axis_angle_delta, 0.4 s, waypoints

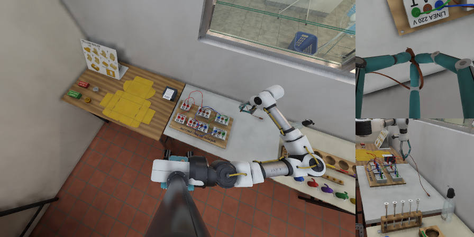R 494 -472 242, 16 7 -98, 88 44 17, 6, tips 0 -14 200, 6 3 200, -6 4 200. Base. Camera 41 -8 1109, 36 3 -93, 8 -100 -1

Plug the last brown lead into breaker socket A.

position: 1.2 14.0 0.0; rotation: 0.33 -0.52 0.79 15.0; gripper: 0.0; thumb: 0.0 0.8 -0.2; index: -0.4 -0.5 -0.2; middle: 0.4 -0.5 -0.2
